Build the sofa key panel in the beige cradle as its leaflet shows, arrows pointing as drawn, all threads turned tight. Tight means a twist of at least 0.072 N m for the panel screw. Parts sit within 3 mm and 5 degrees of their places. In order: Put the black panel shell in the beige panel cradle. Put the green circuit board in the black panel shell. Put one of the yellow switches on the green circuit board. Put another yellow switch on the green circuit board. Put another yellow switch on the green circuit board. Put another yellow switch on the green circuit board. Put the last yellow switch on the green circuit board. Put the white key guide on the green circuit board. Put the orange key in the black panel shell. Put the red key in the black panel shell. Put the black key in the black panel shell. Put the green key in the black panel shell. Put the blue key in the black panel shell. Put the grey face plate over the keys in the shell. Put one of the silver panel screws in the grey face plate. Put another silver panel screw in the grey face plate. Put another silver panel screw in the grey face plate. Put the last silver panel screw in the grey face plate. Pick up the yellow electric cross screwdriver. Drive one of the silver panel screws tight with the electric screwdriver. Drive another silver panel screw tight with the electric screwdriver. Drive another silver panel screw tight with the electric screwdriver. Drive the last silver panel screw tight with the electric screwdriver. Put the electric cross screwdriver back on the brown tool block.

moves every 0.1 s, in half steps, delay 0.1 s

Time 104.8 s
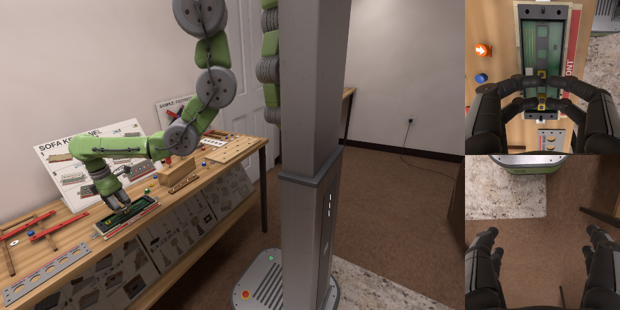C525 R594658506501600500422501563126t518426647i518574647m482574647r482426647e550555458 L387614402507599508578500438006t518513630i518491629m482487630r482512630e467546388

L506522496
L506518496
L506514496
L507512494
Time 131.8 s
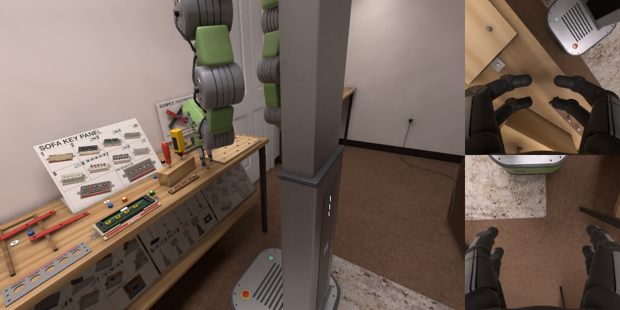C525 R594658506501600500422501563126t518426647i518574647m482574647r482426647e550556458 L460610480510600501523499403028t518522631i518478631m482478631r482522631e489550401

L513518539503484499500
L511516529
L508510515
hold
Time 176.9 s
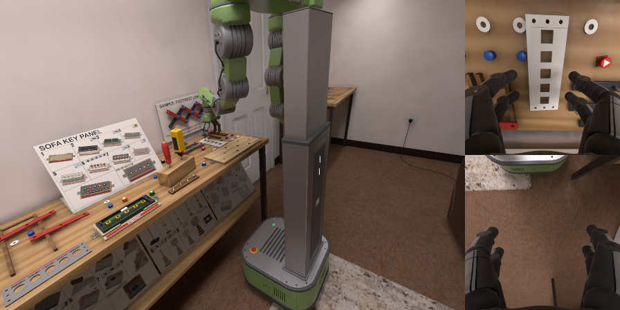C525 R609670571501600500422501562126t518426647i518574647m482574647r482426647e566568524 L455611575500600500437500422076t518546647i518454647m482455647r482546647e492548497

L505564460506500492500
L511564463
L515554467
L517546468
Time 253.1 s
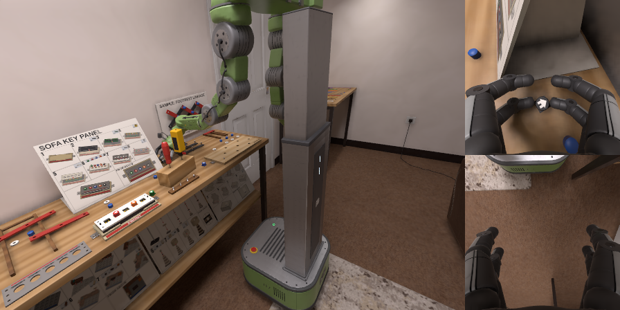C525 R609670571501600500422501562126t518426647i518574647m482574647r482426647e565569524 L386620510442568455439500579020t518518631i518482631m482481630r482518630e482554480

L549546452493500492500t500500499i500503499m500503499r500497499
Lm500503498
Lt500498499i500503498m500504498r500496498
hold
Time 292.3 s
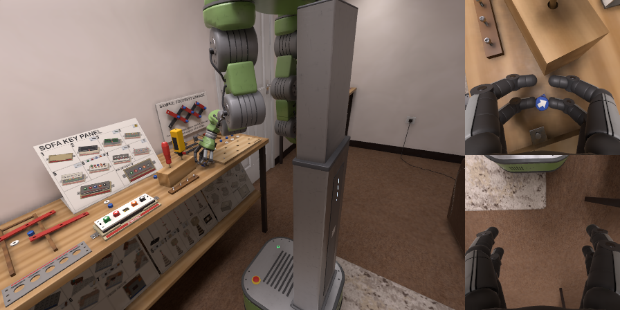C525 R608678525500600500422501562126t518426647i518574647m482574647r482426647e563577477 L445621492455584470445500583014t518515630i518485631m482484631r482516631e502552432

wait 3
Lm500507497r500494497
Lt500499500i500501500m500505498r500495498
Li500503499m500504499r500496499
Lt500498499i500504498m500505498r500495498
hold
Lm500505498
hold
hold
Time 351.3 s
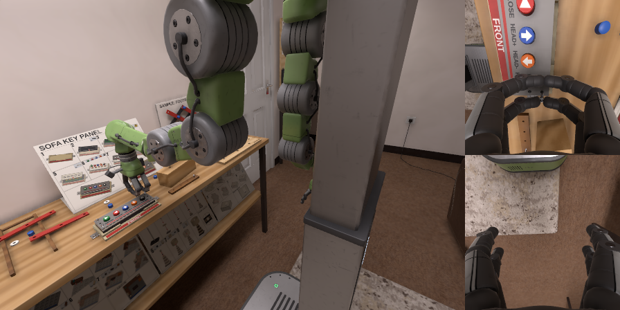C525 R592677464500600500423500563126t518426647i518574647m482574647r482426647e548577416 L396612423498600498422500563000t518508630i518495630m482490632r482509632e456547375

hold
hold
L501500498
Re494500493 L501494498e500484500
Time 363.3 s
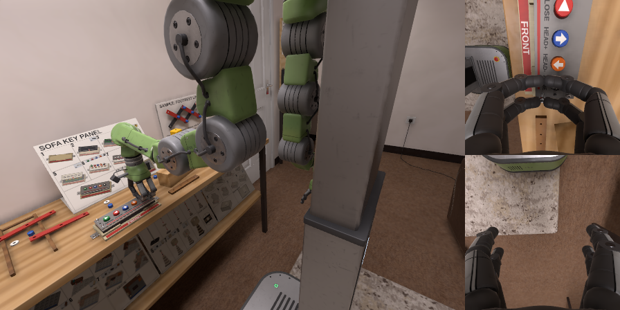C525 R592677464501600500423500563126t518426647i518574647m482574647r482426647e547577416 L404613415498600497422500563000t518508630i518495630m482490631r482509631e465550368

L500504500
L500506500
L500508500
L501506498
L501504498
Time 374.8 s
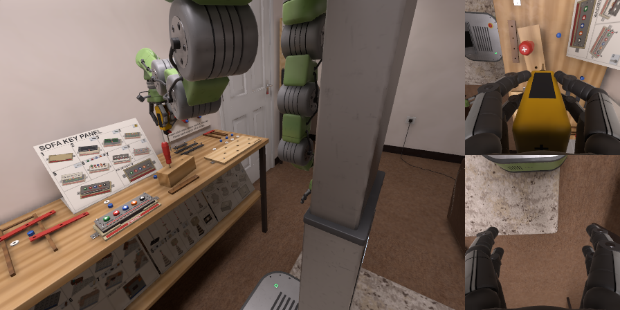C525 R592678464500600500423500563126t518426647i518574647m482574647r482426647e547578415 L414556478501600500424500565033t519524646i518475646m482475646r482526646e453508412

L401472423500550500500e445472466
L411492408500552500500e454492456
L427514395500552500500e466512445
L442530387500550500500e479528437
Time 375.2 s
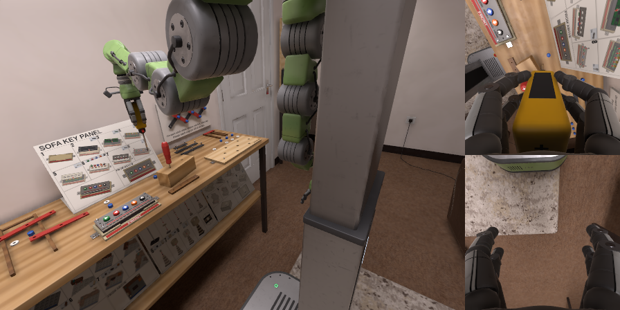C525 R592678464500600500423500563126t518426647i518574647m482574647r482426647e547577416 L391550460501600501456500590033t519524646i518476646m482475646r482526646e440506401

L454544381500550500500
L462548383500550500500
L468550384500550500500
Re496496494 L471548383500552500500e499532436
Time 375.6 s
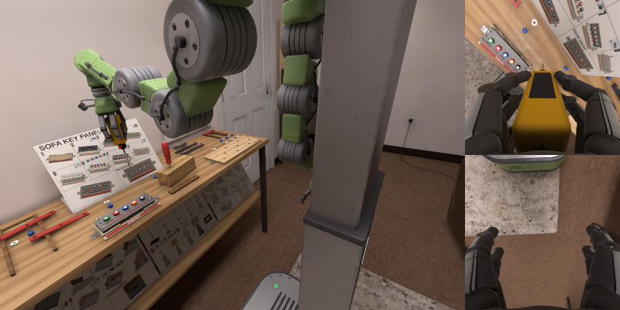C525 R592677464501600500423500563126t518426647i518574647m482574647r482426647e547578415 L382558439502600501487499599033t519524646i518476646m482475646r482526646e439513390

L472546381498550499500
L473544384497548501500
L477540394498544499500
L480532407498540499500
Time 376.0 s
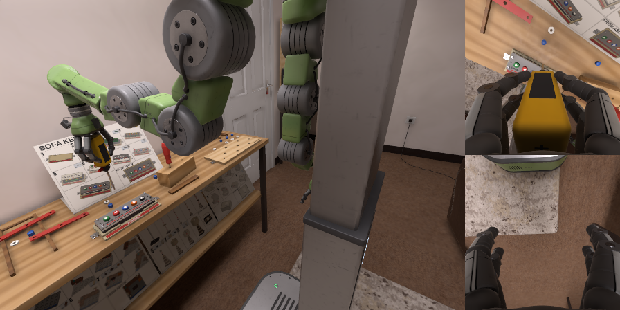C525 R592677464501600500423500563126t518426647i518574647m482574647r482426647e547577416 L375568414502600500523499597032t519524646i518476646m482475646r482526646e440521376

L482526421500530500500
L484520435500520500500
L489516448497510501500
L491510463497504501500
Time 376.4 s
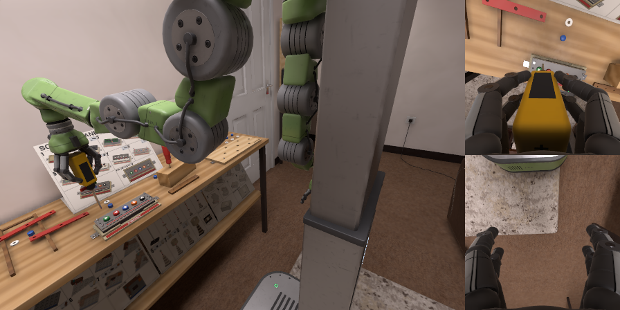C525 R592677464501600500423500563126t518426647i518574647m482574647r482426647e547577416 L371574396502600500545499589032t519524646i518476646m482475646r482526646e440524367

L496506480
hold
hold
hold
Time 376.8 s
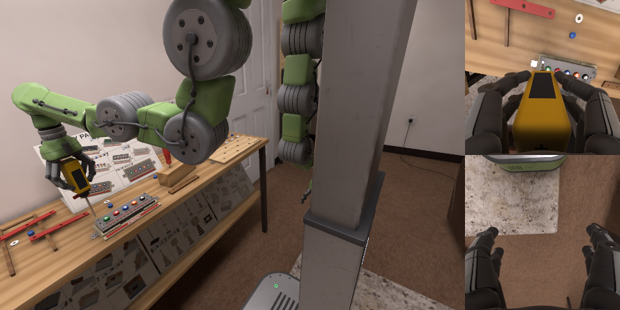C525 R592677464501600500423500563126t518426647i518574647m482574647r482426647e547577416 L369576391502600499547500588032t519524646i518476646m482475646r482526646e440525365

hold
L503498499
L504500500
hold
hold
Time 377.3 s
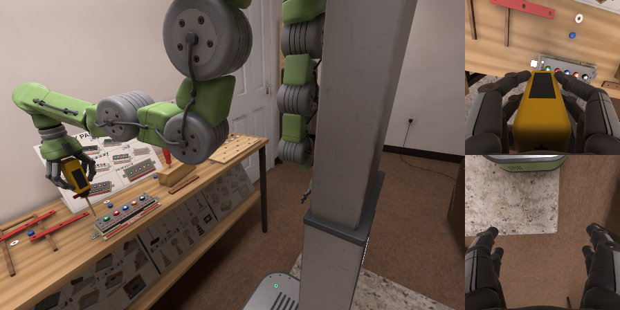C525 R592677464501600500423500563126t518426647i518574647m482574647r482426647e547577416 L370576391502600499547500589032t519524646i518476646m482475646r482526646e440525365

hold
L502506501
L500514500501500503500
L500516500i501536483m501538482r501463483
L503510499
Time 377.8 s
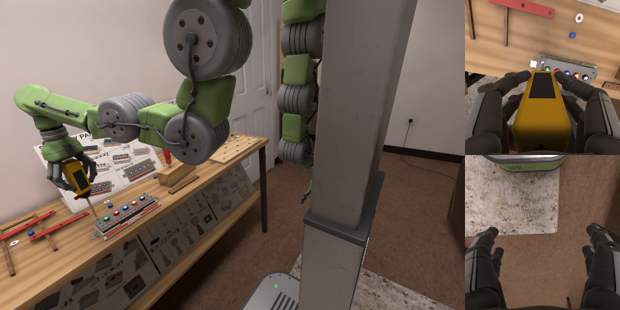C525 R592677464501600500423500563126t518426647i518574647m482574647r482426647e547577416 L369578391501600499546500589032t519524646i518476646m482475646r482526646e441526365

L503508499
L503506499
L503504499
hold
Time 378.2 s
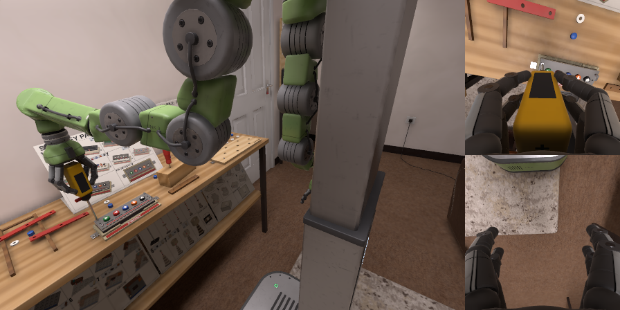C525 R592677464501600500423500563126t518426647i518574647m482574647r482426647e547577416 L370579391501600499546500589032t519524646i518476646m482475646r482526646e441527365

hold
L500506500
L500510500
L503512499
L503514499
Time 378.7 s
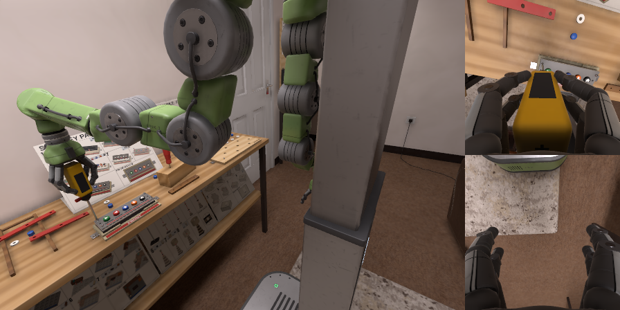C525 R592677464500600500423500563126t518426647i518574647m482574647r482426647e547577416 L370579391501600499547500589032t519524646i518476646m482475646r482526646e441527365

L501516498t499475490i501536483m501538482r501462483
L501516498
Li501536483m501538482r501462483
L501518498i501536483m501537482r501462482
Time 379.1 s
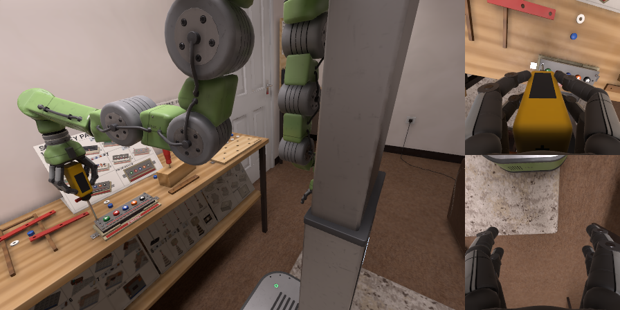C525 R592678464500600500423500563126t518426647i518574647m482574647r482426647e547577416 L370579391500600499547500589032t519524646i518476646m482475646r482526646e441527365

Li501536483m501537482r501462482
Li501536484m501537483r501462483
Li501536484m501537483r501462483
Li501536484m501537483r501463483
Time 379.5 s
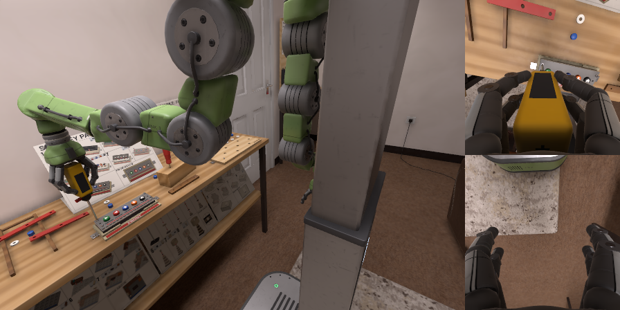C525 R592678464500600500423500563126t518426647i518574647m482574647r482426647e547577416 L369580392500600499546500589032t519524646i518476646m482475646r482526646e440528365

Li501536484m501537483r501462483
L503518499i501536484m501537483r501462483
Li501536484m501537483r501462483
Li501536484m501537483r501462483
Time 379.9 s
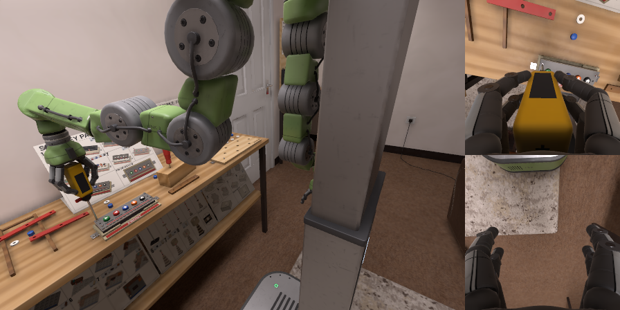C525 R592678464500600500423500563126t518426647i518574647m482574647r482426647e547577416 L369580392500600499546500589032t519524646i518476646m482475646r482526646e441528365

Li501536484m501537483r501462483
Li501536484m501537483r501462483
L502518496i501536484m501537483r501462483
Li501536484m501537483r501462483
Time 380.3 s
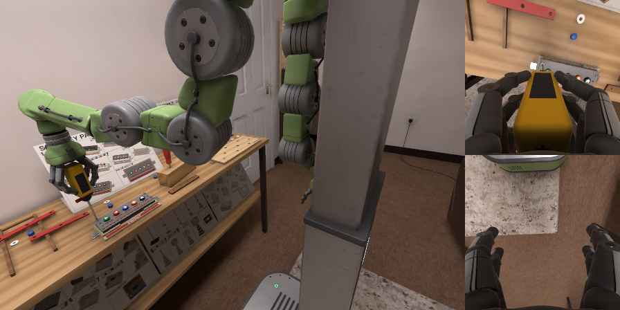C525 R592678464500600500423500563126t518426647i518574647m482574647r482426647e547577416 L369580392500600499546501589032t519524646i518476646m482475646r482526646e441528365

Li501536484m501537483r501462483
L503518499i501536484m501537483r501462483
Li501536484m501537483r501462483
L503518499i501536484m501537483r501462483
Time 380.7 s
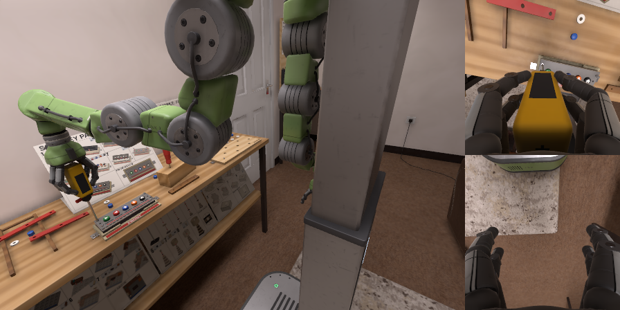C525 R592678464500600500423500563126t518426647i518574647m482574647r482426647e547577416 L369580392500600499546500589032t519524646i518476646m482475646r482526646e441528365

Li501536484m501537483r501462483
Li501536484m501537483r501462483
L502518496i501536484m501537483r501462483
L502520496i501536484m501537483r501462483
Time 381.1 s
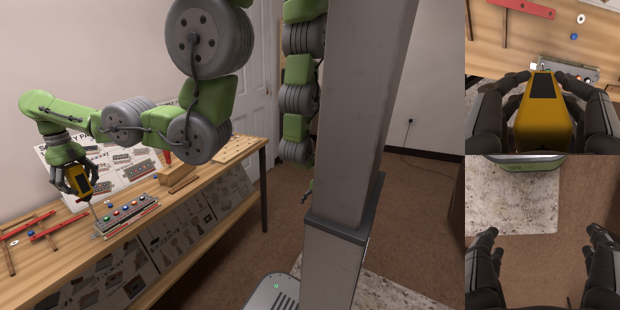C525 R592678464500600500423500563126t518426647i518574647m482574647r482426647e547577415 L369580392500600499546501589032t519524646i518476646m482475646r482526646e441528365

Li501536484m501537483r501462483
L503518499i502536484m501537483r501462483
Li502536484m501537483r501462483
Li502536484m502537483r502462483
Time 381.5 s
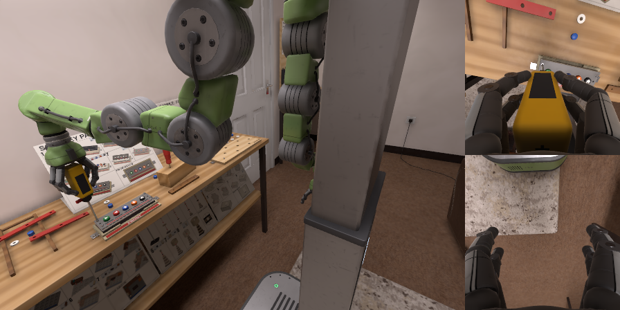C525 R592678464500600500423500563126t518426647i518574647m482574647r482426647e547577416 L369581392500600499546500589032t519524646i518476646m482475646r482526646e441528365

L503518499i502536484m502537483r502463483
Li502536484m502537483r502463483
Li502536484m502537483r502463483
Li502536484m502537483r502463483
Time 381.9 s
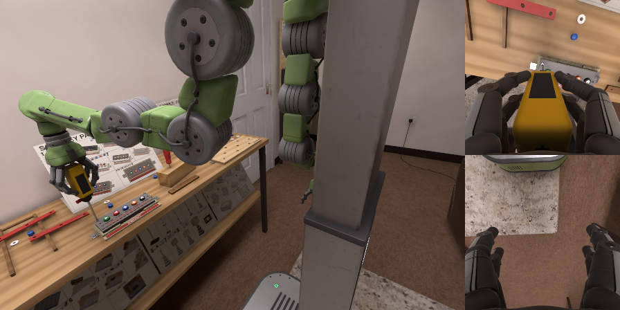C525 R592678464500600500423500563126t518426647i518574647m482574647r482426647e547577416 L370581392500600499546501589032t519524646i518476646m482475646r482526646e441528365

Li502536483m502537482r502463483
L502518496i502536483m502537482r502463483
Li502536484m502537483r502462483
L501518498i502536484m502536483r502462483
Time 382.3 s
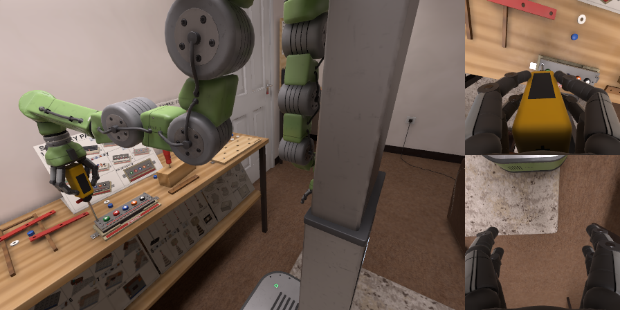C525 R592678464500600500423500563126t518426647i518574647m482574647r482426647e547577416 L370581392500600499545500589032t519524646i518476646m482475645r482527646e441528365

Li502536484m502536483r502462483
L501518498501502498500i502536484m502536483r502462483
L501516498501496498500i502536484m502536483r502462483
L501512498498492499500i502536484m502536483r502462483
L501510498498490499500i502535484m502536483r502461482
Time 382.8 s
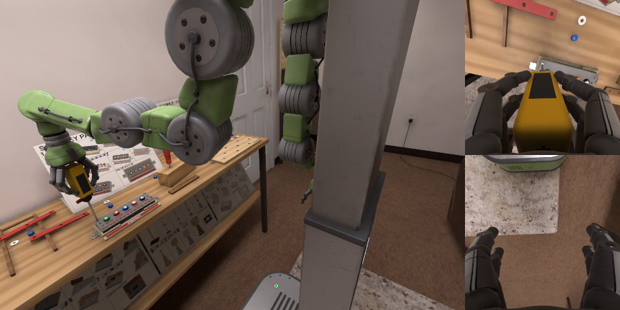C525 R592678464500600500423500563126t518426647i518574647m482574647r482426647e547577416 L369581391501600500541500591032t519524646i518476646m482475645r482526646e441528365

L503506499501490498500i502535484m502537483r502462482
L504504497i502535484m502537483r502462482
L502498496500496500500i502535484m502537483r502462482
L501492498i502535484m502537483r502462482
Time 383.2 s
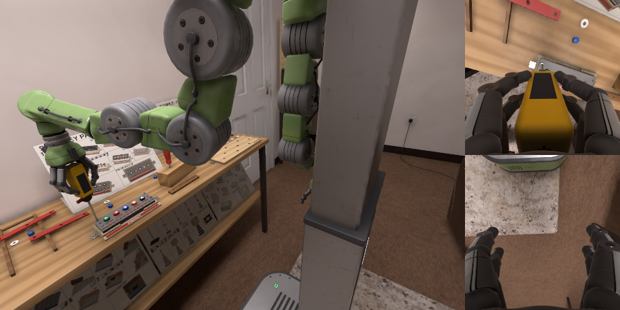C525 R592677464501600500423500563126t518426647i518574647m482574647r482426647e547578415 L369580391501600499536500593032t519524646i518476646m482475645r482526646e441528365

L503486499i502535484m502537482r502462482
L503484499i502535484m502537482r502462482
L513490491500506500500i502535484m502537482r502462482
L531494472500514500500i502535484m502537483r502462482
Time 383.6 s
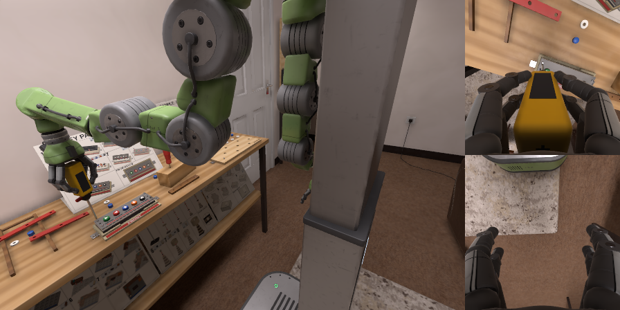C525 R592677464501600500423500563126t518426647i518574647m482574647r482426647e547577415 L370578391501600499536500593032t519524646i518476646m482475645r482526646e442527364

L542498462501518498500i502535484m502537483r502462482
L539498463501516498500i502535484m502537483r502462482
L527498475500510500500i502535484m502537482r502462482
Li502535484m502537482r502462482
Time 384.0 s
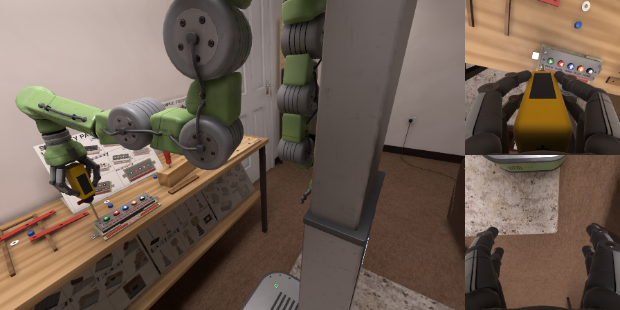C525 R592677464501600500423500563126t518426647i518574647m482574647r482426647e547577416 L376578385501600500545500589032t519524646i518476646m482475646r482526646e448528361

L503500499499502497500i502535484m502537482r502462482
Li502535484m502537483r502462482
Li502535484m502537483r502462482
Li502535484m502537483r502462482
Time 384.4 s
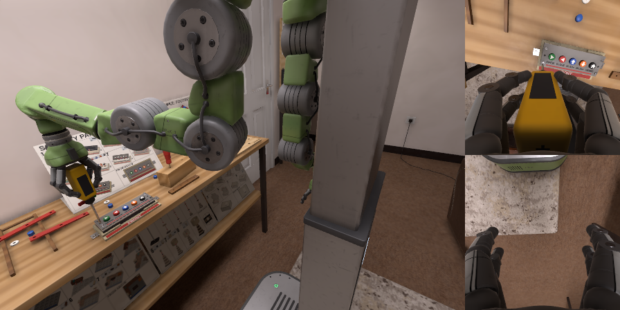C525 R592677464501600500423500563126t518426647i518574647m482574647r482426647e547577415 L378578384502600499547499588032t519524646i518476646m482475646r482526646e449528360

L504500497i502535484m502537482r502462482
Li502535484m502537482r502462482
L504502497i502535484m502537483r502462482
Li502535484m502537483r502462482
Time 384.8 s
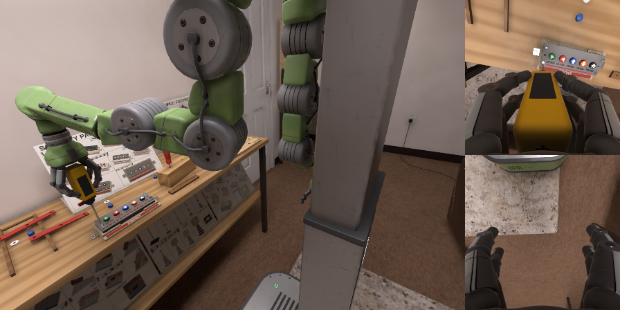C525 R592677464501600500423500563126t518426647i518574647m482574647r482426647e547577416 L378578384502600499547499588032t519524646i518476646m482475646r482526646e449528360

Li502535484m502537483r502462482
Li502535484m502537483r502462482
Li502535484m502537483r502462482
Li502535484m502537483r502462482
L502500501501500503500i502535484m502537483r502462482
L502500505i502535484m502537483r502462482
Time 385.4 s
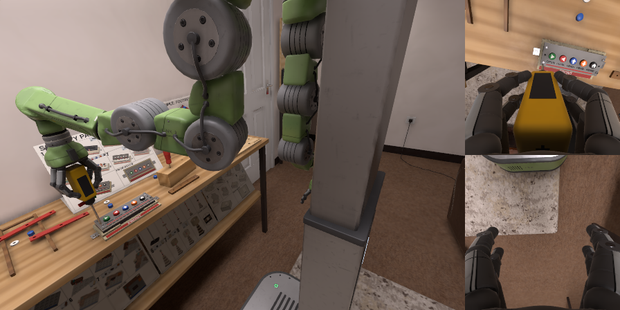C525 R592677464501600500423500563126t518426647i518574647m482574647r482426647e547577416 L378578383502600499547499588032t519524646i518476646m482475646r482526646e449528360

L502500505501500503500i502535484m502537483r502462482
Li502535484m502537483r502462482
L503504499i502535484m502537483r502462482
L501506498i502535484m502537483r502462482
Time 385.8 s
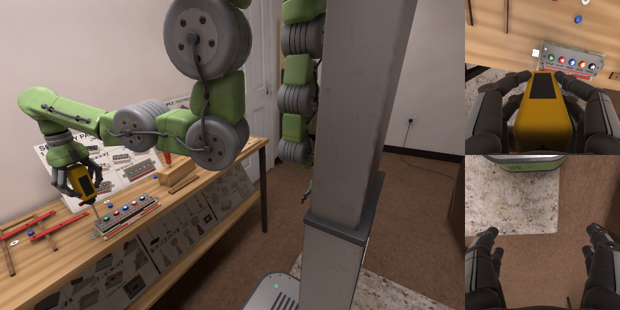C525 R592677464501600500423500563126t518426647i518574647m482574647r482426647e547577416 L378578384501600500547500588032t519524646i518476646m482475646r482526646e450529360

L501508498i502535484m502537483r502462482
L501506498i502535484m502537483r502462482
L503504499i502535484m502537483r502462482
Li502535484m502537482r502462482
